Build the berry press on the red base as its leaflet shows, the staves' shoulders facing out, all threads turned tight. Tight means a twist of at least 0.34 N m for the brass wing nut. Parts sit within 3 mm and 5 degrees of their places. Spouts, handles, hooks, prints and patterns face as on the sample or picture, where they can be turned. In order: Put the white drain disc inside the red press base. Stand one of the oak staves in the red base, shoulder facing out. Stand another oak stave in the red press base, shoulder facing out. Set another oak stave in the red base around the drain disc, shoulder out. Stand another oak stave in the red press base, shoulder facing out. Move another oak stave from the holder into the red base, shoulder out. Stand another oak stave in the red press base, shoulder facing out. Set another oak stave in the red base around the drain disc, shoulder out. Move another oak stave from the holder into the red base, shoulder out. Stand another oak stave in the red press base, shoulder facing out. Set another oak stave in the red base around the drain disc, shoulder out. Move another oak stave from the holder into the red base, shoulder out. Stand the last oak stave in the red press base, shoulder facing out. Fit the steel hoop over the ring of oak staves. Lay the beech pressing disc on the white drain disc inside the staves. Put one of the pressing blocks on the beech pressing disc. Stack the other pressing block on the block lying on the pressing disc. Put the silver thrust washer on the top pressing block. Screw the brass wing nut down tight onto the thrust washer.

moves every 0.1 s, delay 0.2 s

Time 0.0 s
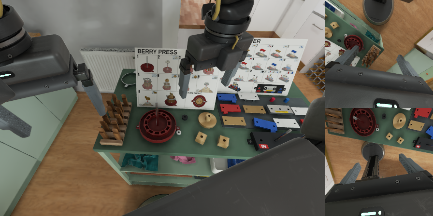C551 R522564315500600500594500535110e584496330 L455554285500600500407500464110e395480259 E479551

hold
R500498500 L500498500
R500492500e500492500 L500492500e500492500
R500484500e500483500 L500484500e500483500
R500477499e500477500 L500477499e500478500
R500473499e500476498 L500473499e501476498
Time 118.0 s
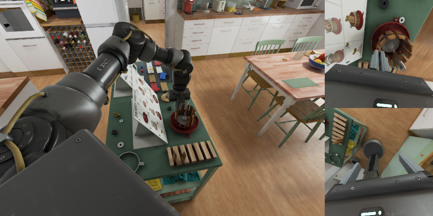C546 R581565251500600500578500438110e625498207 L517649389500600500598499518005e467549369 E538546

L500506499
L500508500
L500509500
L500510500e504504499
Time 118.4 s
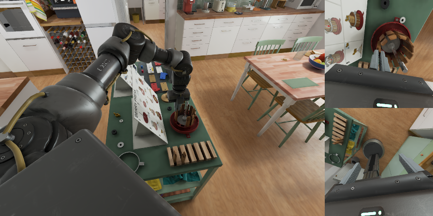C546 R581565251500600500578500438110e625498207 L517650388500600500598499518005e467550369 E538546

L500511499
L500508499
L500505500
hold
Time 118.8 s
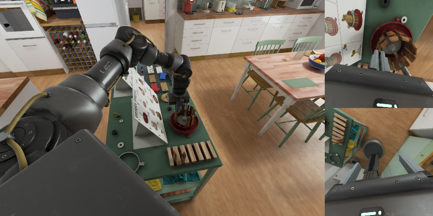C546 R581566251500600500578500438110e625498207 L517654388500600500598500518005e468553368 E538546

hold
hold
L500501500500500500523
hold
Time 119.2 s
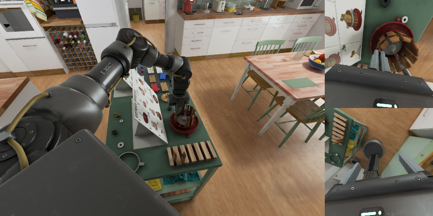C546 R581566251500600500578500438110e625498207 L517656388500600500598500518005e468553369 E538546

hold
hold
L499494500
L499485500
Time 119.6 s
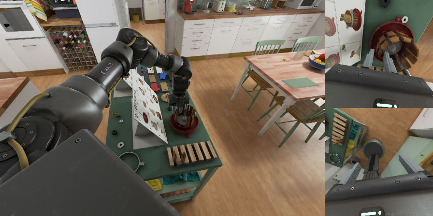C546 R581566251500600500578500438110e625498207 L517656388500600500598500518028e468554368 E538546

L501478493
L502475481
L503481466
L505491453
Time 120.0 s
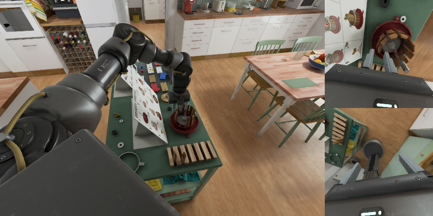C546 R581566251500600500578500438110e625498207 L517649386500600500598499518028e467550369 E538546

L505499445499499500500e503497499
L505502443
L505502443
L505502442
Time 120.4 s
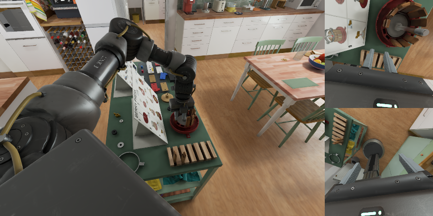C546 R581565251500600500578500438110e626498207 L519646366501600500598499519028e465546369 E538546

L506502442
L506502442500499501500
L505506449e533507490
L504515459e530511490
